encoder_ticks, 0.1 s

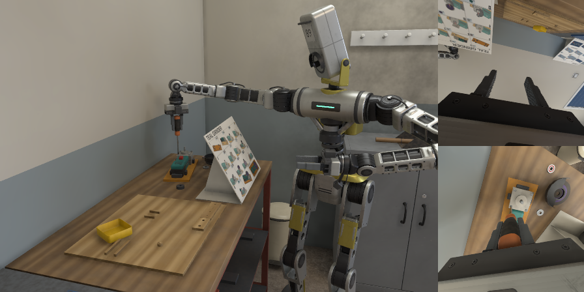R joints 84 97 -73 63 -95 100 85, 255 -698 206, 0 -1 -100, -87 49 0, 29. L joints 61 63 -90 128 -85 -14 149, 409 47 215, 50 -87 0, 87 50 -1, 60. Torso joints 465. Base. Camera 1433 539 584, -74 -61 -27, -63 77 -1
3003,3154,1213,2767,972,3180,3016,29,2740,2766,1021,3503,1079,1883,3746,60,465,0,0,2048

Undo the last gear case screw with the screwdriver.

2982,3155,1224,2767,980,3171,2681,0,2741,2766,1022,3504,1084,1884,3742,60,465,0,0,2048
